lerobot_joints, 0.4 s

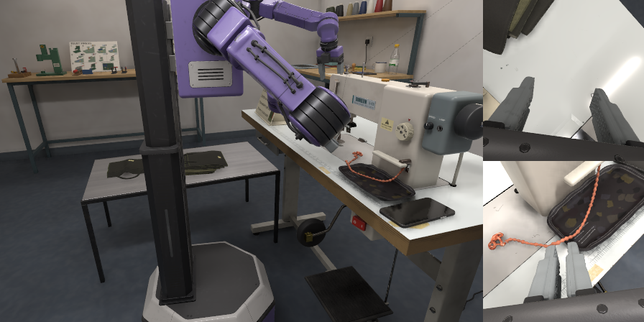R joints 45 43 89 133 -59 145 52, 391 -163 829, 68 -36 -64, -47 -88 0, 13. L joints 123 47 50 100 65 84 65, 572 291 970, 26 21 -94, 66 -76 2, 70. Torso joints 735. Base. Camera 12 -955 1127, 13 92 -38, 99 -14 -1
{"right_j1.pos": 45.2, "right_j2.pos": 43.2, "right_j3.pos": 88.9, "right_j4.pos": 133.4, "right_j5.pos": -59.3, "right_j6.pos": 144.9, "right_j7.pos": 51.9, "right_grip.pos": 14, "left_j1.pos": 123.4, "left_j2.pos": 47.3, "left_j3.pos": 50.2, "left_j4.pos": 100.0, "left_j5.pos": 65.3, "left_j6.pos": 84.3, "left_j7.pos": 65.1, "left_grip.pos": 74, "t1.pos": 735.3, "forward.pos": 0.0, "left.pos": 0.0, "turn_left.pos": 0.0}

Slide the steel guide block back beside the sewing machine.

{"right_j1.pos": 45.2, "right_j2.pos": 43.2, "right_j3.pos": 89.0, "right_j4.pos": 133.3, "right_j5.pos": -59.3, "right_j6.pos": 144.9, "right_j7.pos": 51.9, "right_grip.pos": 14, "left_j1.pos": 129.0, "left_j2.pos": 50.7, "left_j3.pos": 48.2, "left_j4.pos": 104.2, "left_j5.pos": 63.1, "left_j6.pos": 86.4, "left_j7.pos": 60.5, "left_grip.pos": 74, "t1.pos": 735.2, "forward.pos": 0.0, "left.pos": 0.0, "turn_left.pos": 0.0}
